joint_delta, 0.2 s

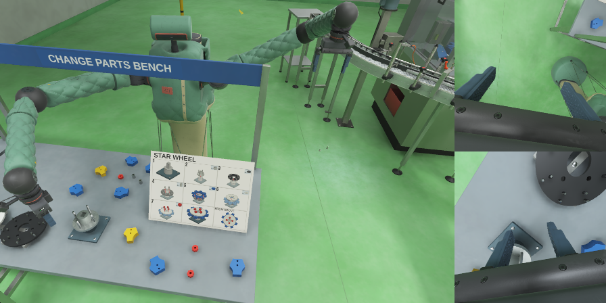R joints 98 40 -100 72 -82 87 69, 958 -329 110, -1 0 -100, -61 -80 0, 56. L joints 35 119 -11 98 119 -111 2, 419 738 514, 0 0 -100, 0 -100 0, 110. Torso joints 584. Base. Camera 1503 353 970, -75 -2 -66, -5 100 3

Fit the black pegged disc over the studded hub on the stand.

R492510490460498486388500 L501500499500500500500500 B500500500
